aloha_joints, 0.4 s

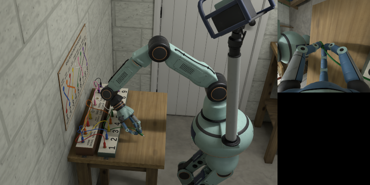R joints -7 41 93 23 78 22, 364 146 61, -62 33 -71, 63 -34 -70, 6, tips 0 -16 148, 7 5 146, -6 5 146. Torso joints 275. Base. Camera 253 1469 1239, 7 -82 -57, -100 -9 2
[-0.114, 0.716, 1.626, 0.408, 1.362, 0.378, 0.04, 0.000, -0.016, 0.148, 0.007, 0.005, 0.146, -0.006, 0.005, 0.146, 0.275, 0.000, 0.000, 0.000]

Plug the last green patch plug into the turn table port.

[-0.112, 0.683, 1.627, 0.405, 1.392, 0.384, 0.00, 0.000, -0.005, 0.143, 0.003, -0.002, 0.143, -0.003, -0.002, 0.143, 0.275, 0.000, 0.000, 0.000]
